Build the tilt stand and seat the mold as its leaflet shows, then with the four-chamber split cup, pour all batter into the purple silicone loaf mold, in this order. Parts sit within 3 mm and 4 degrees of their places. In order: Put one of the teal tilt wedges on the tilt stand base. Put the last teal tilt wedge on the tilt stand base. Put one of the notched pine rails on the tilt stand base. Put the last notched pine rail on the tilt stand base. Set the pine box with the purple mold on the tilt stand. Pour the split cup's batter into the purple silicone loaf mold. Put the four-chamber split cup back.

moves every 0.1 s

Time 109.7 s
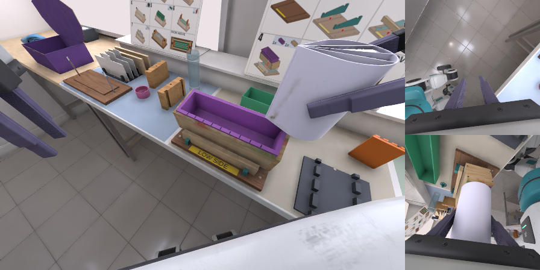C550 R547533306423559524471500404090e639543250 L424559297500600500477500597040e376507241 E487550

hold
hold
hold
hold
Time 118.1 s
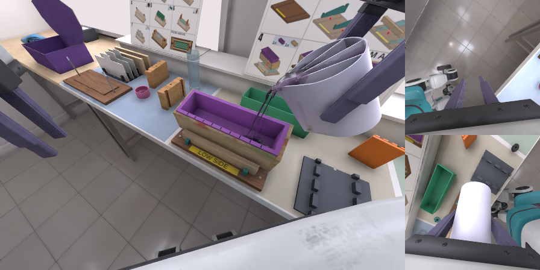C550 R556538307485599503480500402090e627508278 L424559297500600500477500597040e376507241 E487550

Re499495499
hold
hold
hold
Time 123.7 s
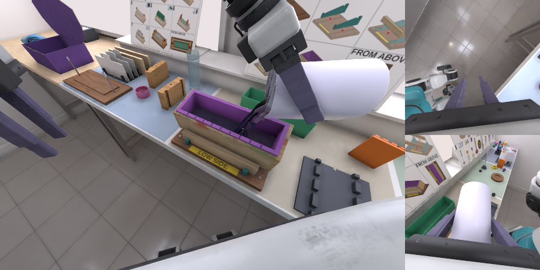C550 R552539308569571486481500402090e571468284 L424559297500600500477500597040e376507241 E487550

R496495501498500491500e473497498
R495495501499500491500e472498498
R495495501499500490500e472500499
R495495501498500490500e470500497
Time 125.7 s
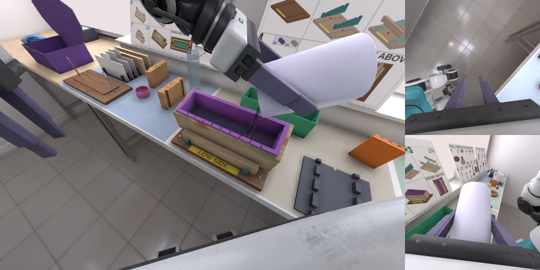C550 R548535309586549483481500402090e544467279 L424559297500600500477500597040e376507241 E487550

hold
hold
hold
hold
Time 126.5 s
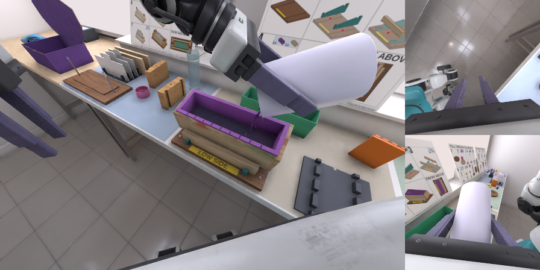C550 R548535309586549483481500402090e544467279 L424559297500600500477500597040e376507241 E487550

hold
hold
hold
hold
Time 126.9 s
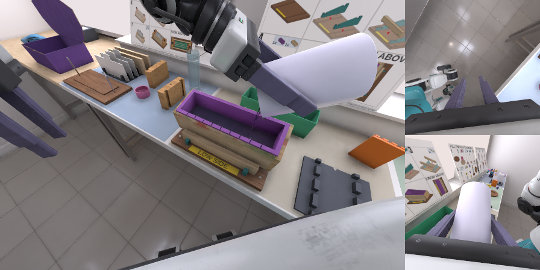C550 R548535309586549483481500402090e544467279 L424559297500600500477500597040e376507241 E487550

hold
hold
hold
hold
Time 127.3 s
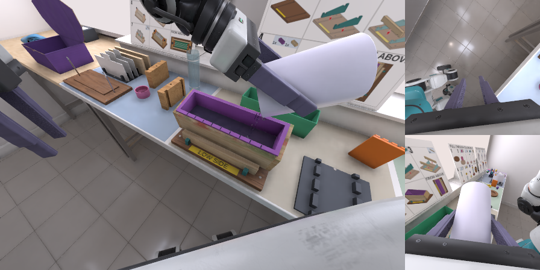C550 R548535309586549483481500402090e544467279 L424559297500600500477500597040e376507241 E487550

hold
hold
hold
hold
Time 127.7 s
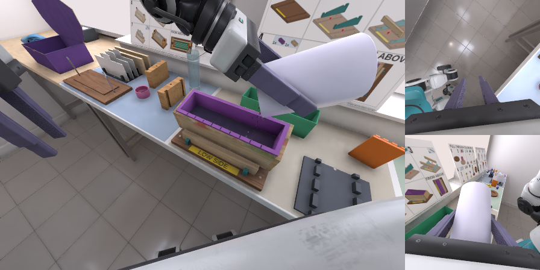C550 R548535309586549483481500402090e544467279 L424559297500600500477500597040e376507241 E487550

hold
hold
hold
hold
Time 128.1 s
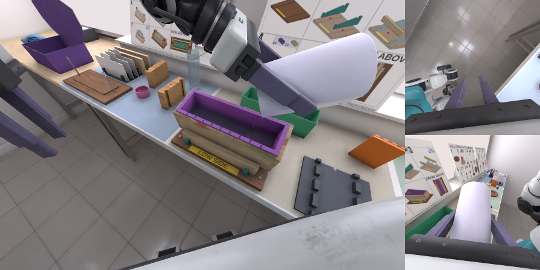C550 R548535309586549483481500402090e544467279 L424559297500600500477500597040e376507241 E487550

hold
hold
hold
hold
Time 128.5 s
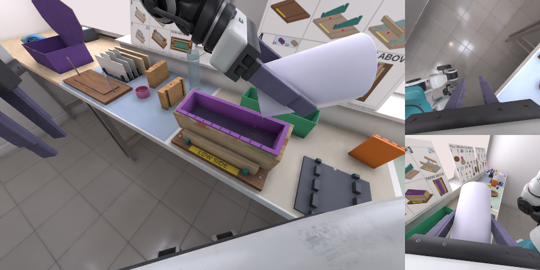C550 R548535309586549483481500402090e544467279 L424559297500600500477500597040e376507241 E487550

hold
hold
hold
hold
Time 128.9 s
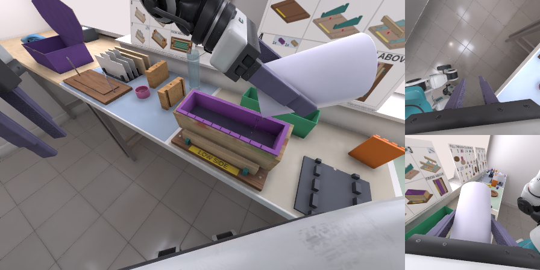C550 R548535309586549483481500402090e544467279 L424559297500600500477500597040e376507241 E487550

hold
hold
hold
hold
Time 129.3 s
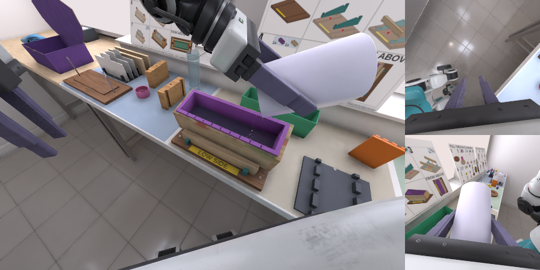C550 R548535309586549483481500402090e544467279 L424559297500600500477500597040e376507241 E487550

hold
hold
hold
hold
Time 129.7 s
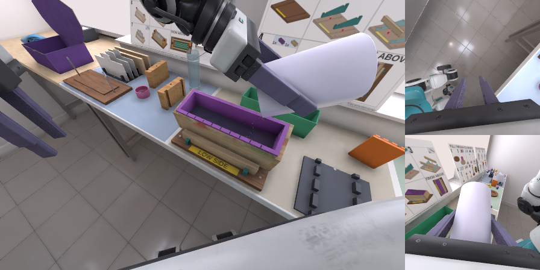C550 R548535309586549483481500402090e544467279 L424559297500600500477500597040e376507241 E487550

hold
R501501499500501502500
R503503499500501504500
R506505499501500509500
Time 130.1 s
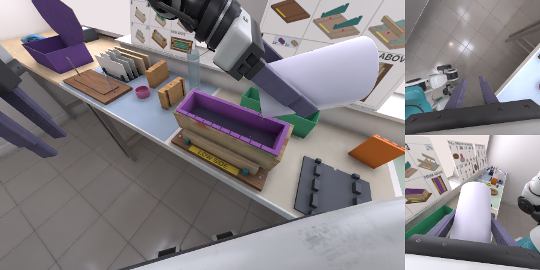C550 R549536308583553483480500402090e546467279 L424559297500600500477500597040e376507241 E487550

R508507499503500514500
R509508498504500518500
R509508498503500520500
R509508498503500520500e556498495
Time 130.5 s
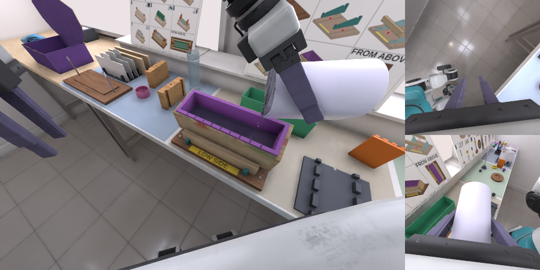C550 R553539308565575487481499402090e562462275 L424559297500600500477500597040e376507241 E487550

R508507498504500520500e564508501
R507506499504501520500e566516503
R506504499503501520500e565523503
R504502499503500520500e562530502
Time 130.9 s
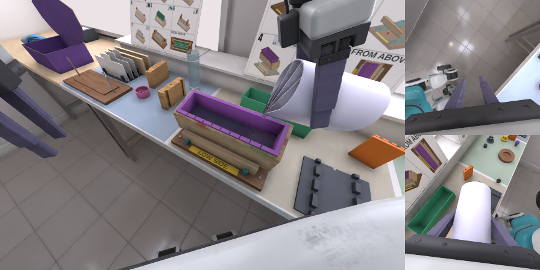C550 R556542307538592492481499402090e591469275 L424559297500600500477500597040e376507241 E487550

R503500499504500520500e558536500
R503498499504500519500e552540499
R502496499503500519500e546542499
R500494500503500520500e540544498
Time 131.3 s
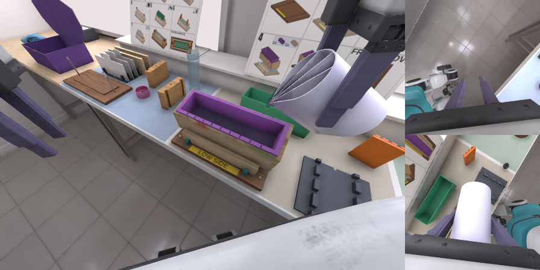C550 R557541307508600498481499402090e615486275 L424559297500600500477500597040e376507241 E487550

R499492500503500520500e534540493
R498492500503500520500e529538490
R496491501504500520500e525539491
R495491501504500520500e521540491
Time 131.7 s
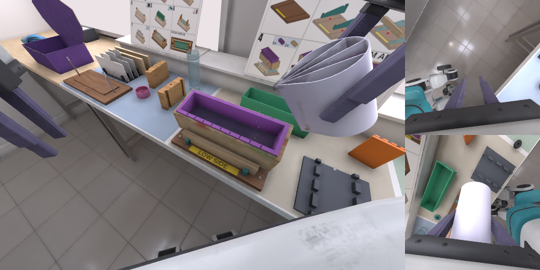C550 R556537307476597504481500402090e628504272 L424559297500600500477500597040e376507241 E487550

R495492501504500520500e518540490
R493493501504500520500
R492494502503500520500
R491494502504500520500
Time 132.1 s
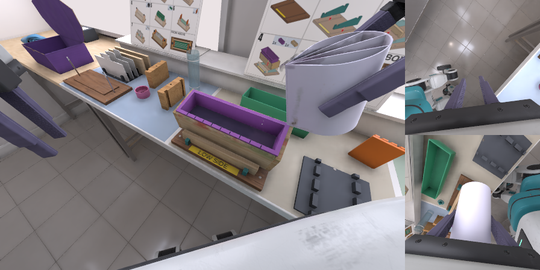C550 R553535308451587509481499402090e635521266 L424559297500600500477500597040e376507241 E487550

R490494502504500520500
R491494501504500519500
R493495501503500516500
R495496501502500511500
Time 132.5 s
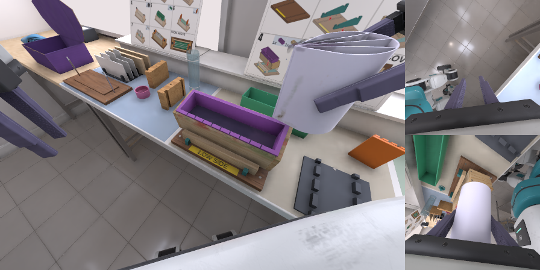C550 R549532308427567514481500402090e638535259 L424559297500600500477500597040e376507241 E487550

R497498501501500506500
hold
R499500500500500501500
hold
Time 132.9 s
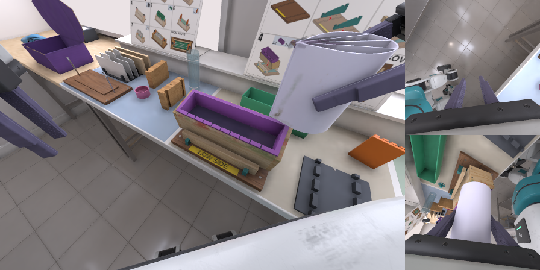C550 R548532309425565514481500402090e638538258 L424559297500600500477500597040e376507241 E487550

hold
hold
hold
B500500505
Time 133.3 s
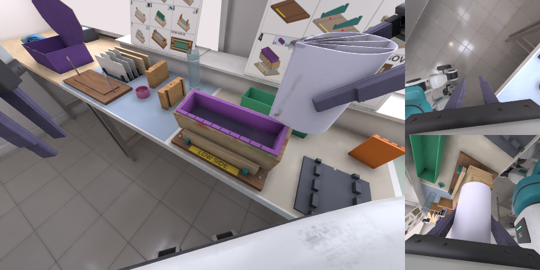C550 R548532309425564514481500402090e638538258 L424559297500600500477500597040e376507241 E487550

B500500516
R500499500 B500500529
R499499500 L499500499 B500500542
L499500499 B500500553
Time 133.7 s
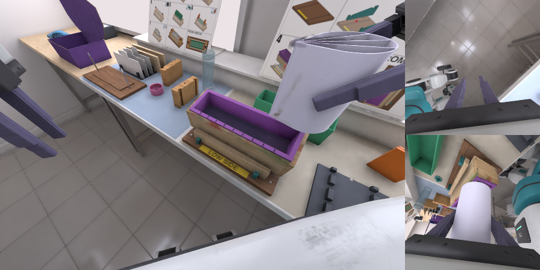C550 R548532309425564514481500402090e639537255 L424559297500600500477500597040e377507244 E487550

B500500562
B500500568
B500500572
B500500573
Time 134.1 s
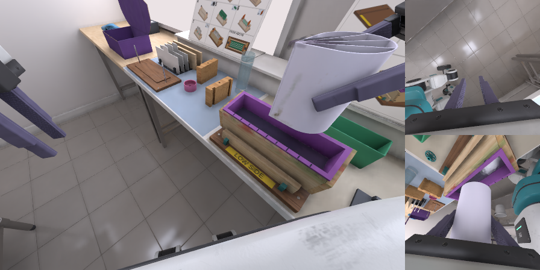C550 R548532309425565514481500402090e639537254 L423559297500600500477500597040e377507244 E487550

L499500499 B500500570
B500500565
L500500500 B500500558
B500500548
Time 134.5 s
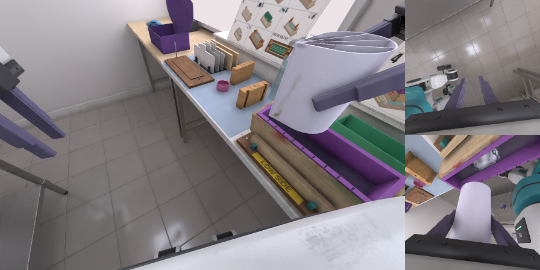C550 R548532309425565514481500402090e638537258 L423559297500600500477500597040e376507240 E487550

L501500501 B500500537
B500500524
B500500510
R501500500 L501500500 B496500501
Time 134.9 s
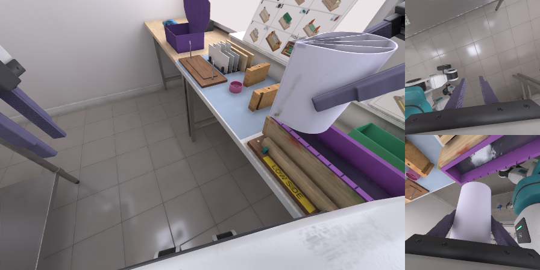C550 R548532309425565514481500402090e638537258 L424559297500600500477500597040e376507241 E487550

B488500499
B478500500
B469500500
B460500500
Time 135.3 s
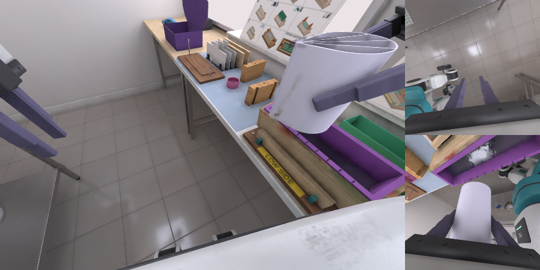C550 R548532309425565514481499402090e638537260 L424559297500600500477500597040e376507243 E487550

R501499499 B453500500
B447500500
B442500500
B437500500
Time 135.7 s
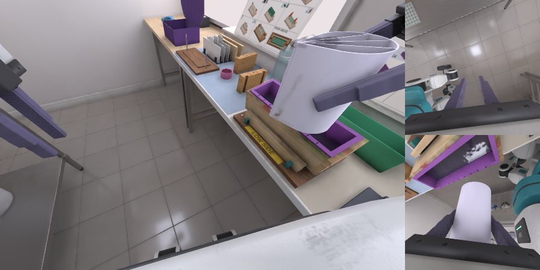C550 R548532309425565514481500402090e637538261 L424559297500600500477500597040e375507244 E487550

B434500500
B433500500
B433500499
B434500499
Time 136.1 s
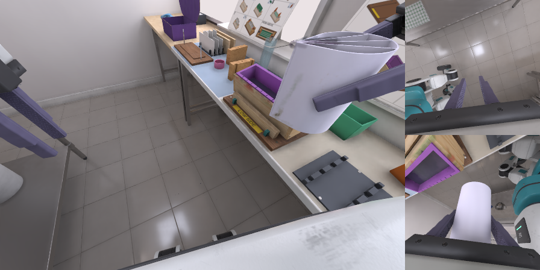C550 R548532309425565514481500402090e638538258 L424559297500600500477500597040e376507241 E487550

B436500500
B440500500
B445500500
B451500500
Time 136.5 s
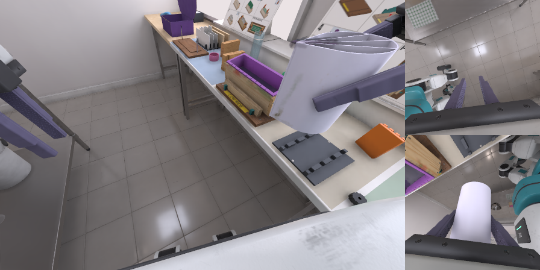C550 R548532309425564514481500402090e638538261 L424559297500600500477500597040e376507244 E487550

B458500500
B466500500
B474500500
B483500500
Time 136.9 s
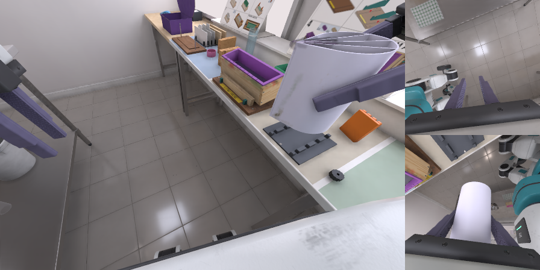C550 R548532309425564514481500402090e638538258 L424559297500600500477500597040e376507241 E487550

B492500499
B499500496
B501500488
B500500477
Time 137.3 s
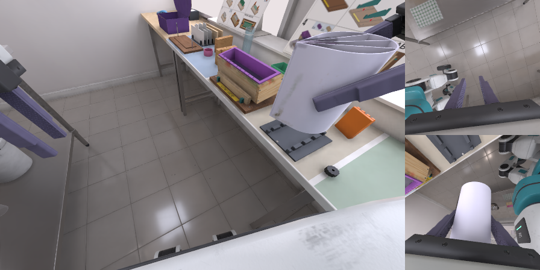C550 R548532309425565514481500402090e638538259 L424559297500600500477500597040e376507239 E487550

L501500500 B500500466
B500500457
L500500501 B499500449
B499500442
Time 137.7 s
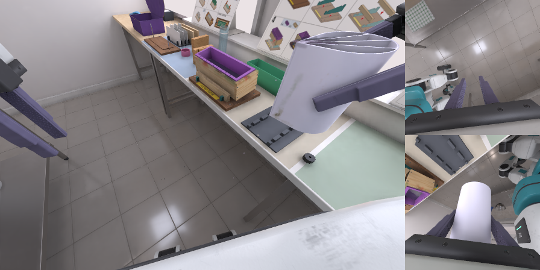C550 R548532309425565514481500402090e638538258 L424559297500600500477500597040e376507241 E487550

R501499499 L501499500 B500500435
B500500430
R501500500 B500500426
B500500423
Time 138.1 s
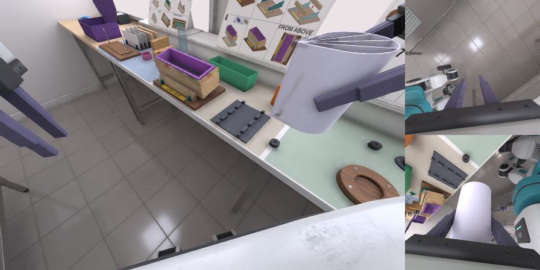C550 R549532308425564514481500402090e637538262 L424559298500600500477500597040e376507237 E487550

L500500500 B500500422
B500500423
B500500424
B500500427
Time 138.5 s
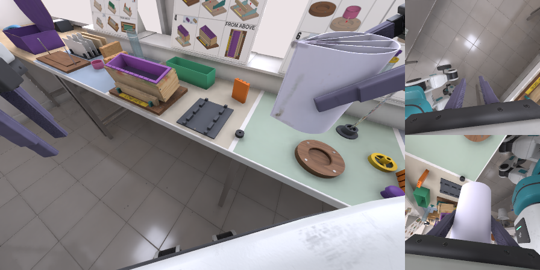C550 R549532308425564514481500402090e638538258 L424559298500600500477500597040e376507241 E487550

B500500432
B500500438
B500500445
B500500453
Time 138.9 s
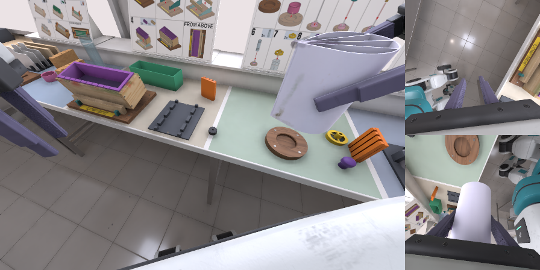C550 R549532308425564514481500402090e637538260 L424559298500600500477500597040e376507239 E487550

R499500500 B500500462
L499500499 B500500471
B500500481
R499499500 B500500491
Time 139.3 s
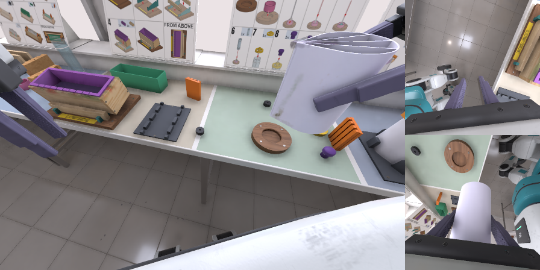C550 R549532308425564514481500402090e638538258 L424559297500600500477500597040e376507241 E487550

L499500500
hold
R500500500
hold
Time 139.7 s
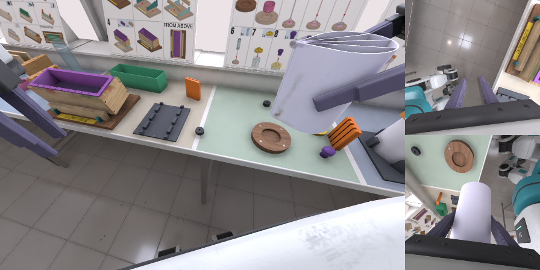C550 R548532309425565514481500402090e638537258 L424559297500600500477500597040e376507241 E487550

hold
hold
hold
hold
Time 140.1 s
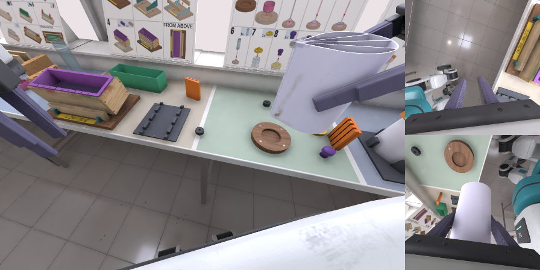C550 R548532309425565514481500402090e638538258 L424559297500600500477500597040e376507241 E487550

hold
hold
hold
hold
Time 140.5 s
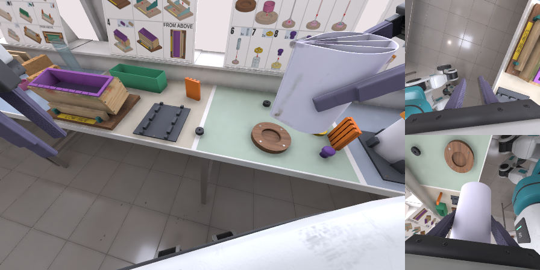C550 R548532309425565514481500402090e638538258 L424559297500600500477500597040e376507241 E487550

hold
hold
hold
hold
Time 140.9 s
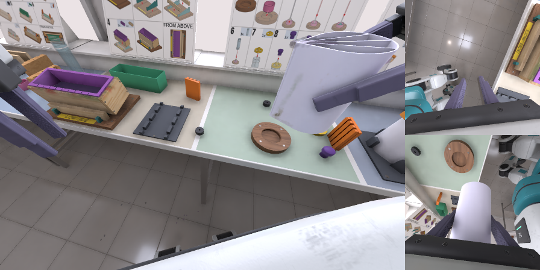C550 R548532309425565514481500402090e638538258 L424559297500600500477500597040e376507241 E487550

hold
hold
hold
hold
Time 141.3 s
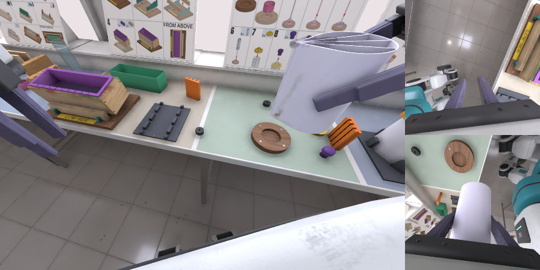C550 R548532309425565514481500402090e638538258 L424559297500600500477500597040e376507241 E487550

hold
hold
hold
hold
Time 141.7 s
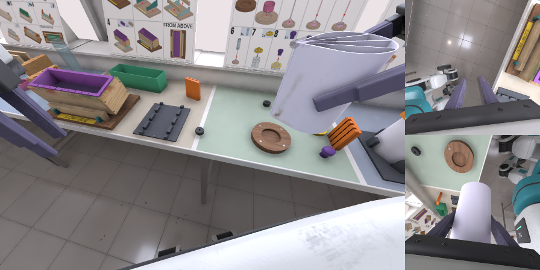C550 R548532309425565514481500402090e638538258 L424559297500600500477500597040e376507241 E487550

hold
hold
hold
hold
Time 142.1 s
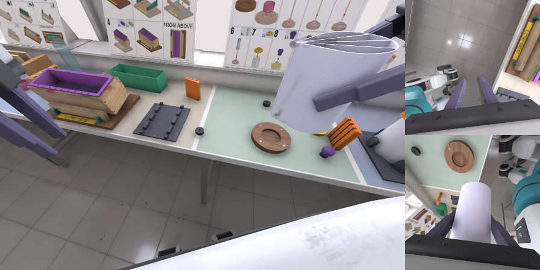C550 R548532309425565514481500402090e638538258 L424559297500600500477500597040e376507241 E487550

hold
hold
hold
hold
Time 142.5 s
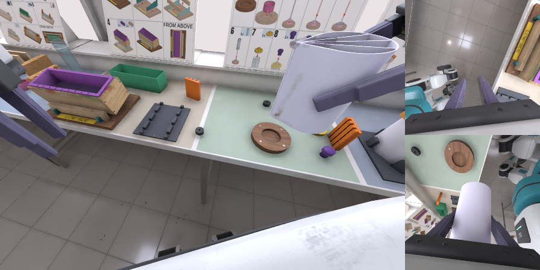C550 R548532309425565514481500402090e638538258 L424559297500600500477500597040e376507241 E487550

hold
R504501503
R510502507
R519504513500501501500
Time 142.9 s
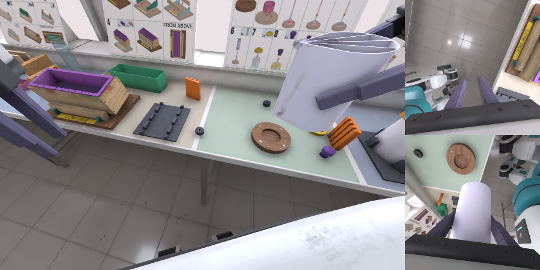C550 R551532311425564514481500402090e638538257 L424559297500600500477500597040e376507241 E487550

R528506519500502501500
R537509525500503501500
R542510529501503501500
R543510530501503501500
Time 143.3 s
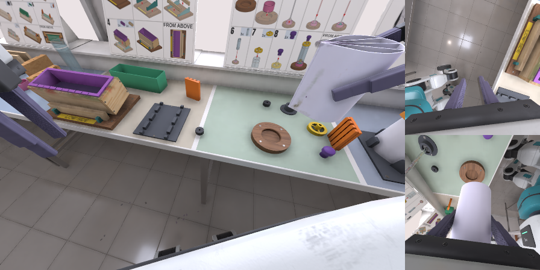C550 R568536322424562517478500403090e638541255 L424559297500600500477500597040e376507241 E487550

R543510530500503500500
R543510530500503500500
R543510531501504500500
R543510531501504501500
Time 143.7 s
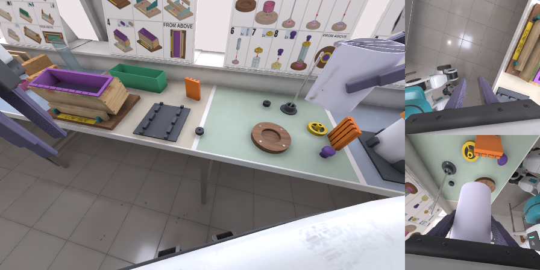C550 R587541335424561521473499404090e638538256 L424559297500600500477500597040e376507241 E487550

R543510530501503501500
R543510530501503500500
R543510531501504500500
R542510530
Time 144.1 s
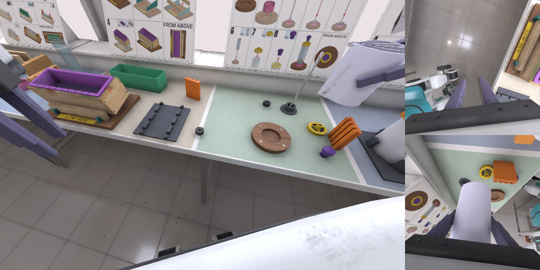C550 R607546348423559524469500405090e637531263 L424559297500600500477500597040e376507241 E487550

R540512529500503500500
R532515524500503500500e487481528
R523520518501502500500e488488523
R513524511
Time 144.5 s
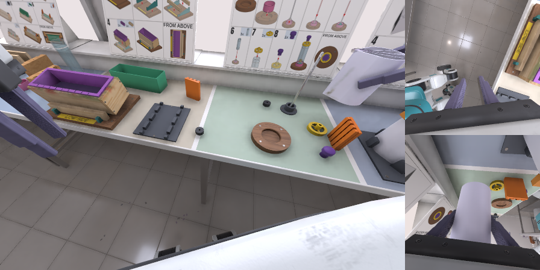C550 R619552357423558527467500406090e632523275 L424559297500600500477500597040e376507241 E487550

R506529505
R502531502500501500500
R501531500
R500528500
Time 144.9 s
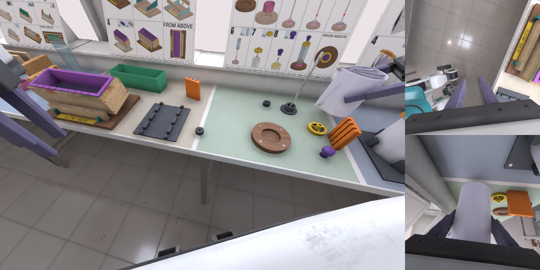C550 R620567358423558527466500406090e632527276 L424559297500600500477500597040e376507241 E487550

R500524500
R500518500
R500512500
R500506500
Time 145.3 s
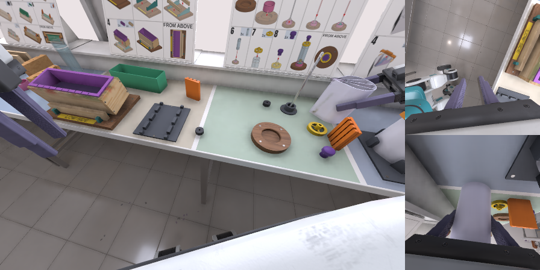C550 R620575358424558527466500406090e632529276 L424559297500600500477500597040e376507241 E487550

R500503500
hold
hold
hold
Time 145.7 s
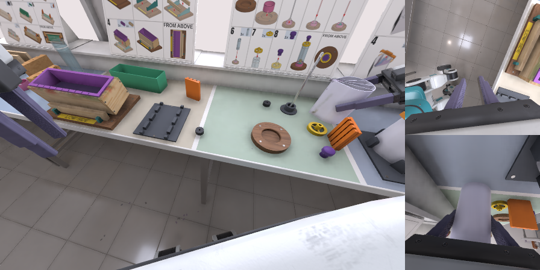C550 R620575358424559527466500406090e632529276 L424559297500600500477500597040e376507241 E487550

R500501500500500500526
hold
hold
hold
